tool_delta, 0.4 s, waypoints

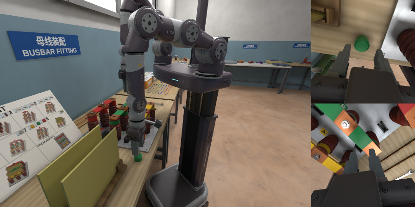R -165 267 826, -1 100 -3, -68 1 73, 25. L -74 439 520, -1 100 0, 25 0 97, 50. Base. Camera 1351, 0 39 92, 100 -1 0

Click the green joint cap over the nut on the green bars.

R453611468500500573500 L501499500501500500500 B500500500
